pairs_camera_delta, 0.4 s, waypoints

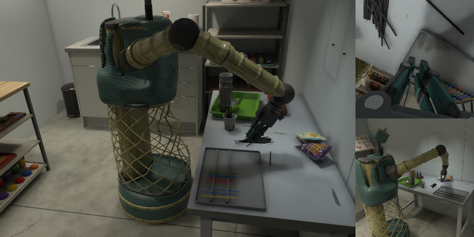R 340 76 1308, -42 77 47, 2 53 -85, 11. Base. Camera 778, -4 -89 -45

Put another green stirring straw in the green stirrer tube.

position x=-48 y=+59 z=-74 rotation rx=-1.5 ry=-2.5 rz=+11.6 | base forward=+0 left=+0 turn_left=+0.0
